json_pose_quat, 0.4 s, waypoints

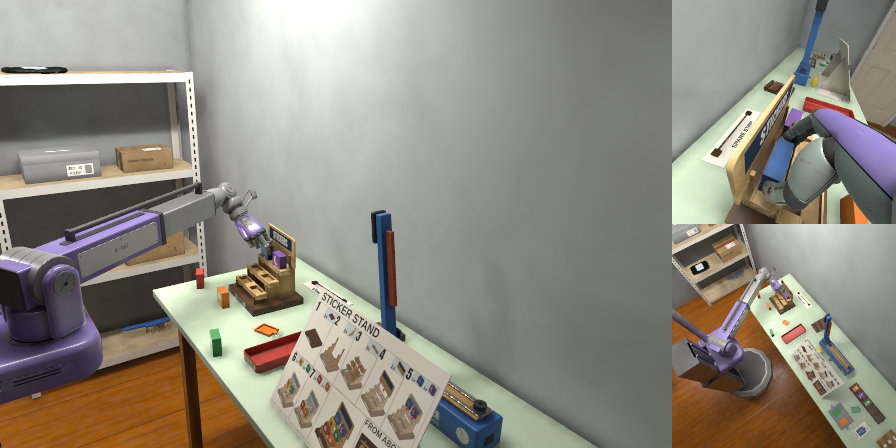R 753 224 162, 44 -4 -90, -9 -100 0, 50, tips 15 13 123, 24 78 123, 7 78 123, -8 29 64, -16 31 56. Base. Camera -38 -1244 797, 56 76 -31, 81 -59 1
{"arm": {"position": [0.753, 0.224, 0.162], "rotation": [0.011, 0.973, -0.042, 0.225], "gripper": 0.050, "thumb": [0.015, 0.013, 0.123], "index": [0.024, 0.078, 0.123], "middle": [0.007, 0.078, 0.123], "ring": [-0.008, 0.029, 0.064], "little": [-0.016, 0.031, 0.056]}, "base": [0.000, 0.000, 0.000]}

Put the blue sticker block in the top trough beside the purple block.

{"arm": {"position": [0.752, 0.224, 0.157], "gripper": 0.035, "thumb": [0.017, 0.042, 0.114], "index": [0.022, 0.061, 0.120], "middle": [0.006, 0.062, 0.118], "ring": [-0.008, 0.029, 0.063], "little": [-0.016, 0.031, 0.058]}}
